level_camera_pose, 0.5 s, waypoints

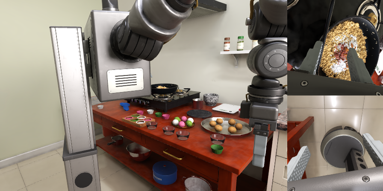R 263 227 386, 0 100 1, -56 1 -83, 92. L 36 188 1576, 51 82 27, 86 -47 -18, 44. Base. Camera 451, -1 21 98, 100 4 0
R566557347500600501444501417092 L509547644551582527586453482044 B500500500

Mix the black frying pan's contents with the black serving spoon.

L505545655552579532585452478044
